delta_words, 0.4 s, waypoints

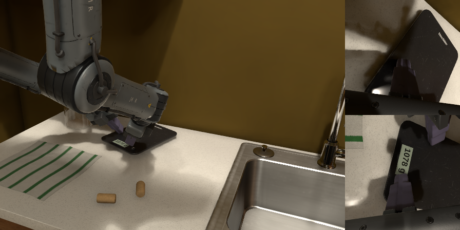R -115 461 916, -31 83 46, 26 -39 88, 0. L -166 469 1022, 48 78 40, 88 -44 -20, 0. Camera 506, 1 37 93, 100 -4 0

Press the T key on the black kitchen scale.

R down 11 tipaway 0 L down 4 near 1 tipaway 0
